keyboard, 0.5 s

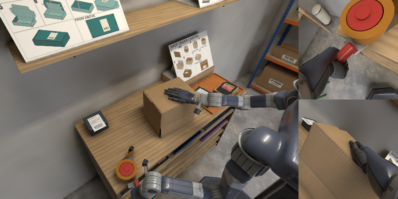R 164 754 717, -33 91 24, -73 -41 55, 28, tips 51 105 75, 27 143 97, 4 154 102, -18 145 98, -40 123 86. L -26 958 292, 32 94 15, 93 -34 16, 0, tips 17 -62 99, 20 -38 74, 5 -34 67, -9 -30 68, -18 -29 81. Base. Camera 932, 0 70 71, 100 0 0

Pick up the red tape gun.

R> x15 thumb 2 -1 -1 index 0 -1 1 middle 1 0 -1 ring 0 0 1 L> a12 r93 w5 i1 e6 j7
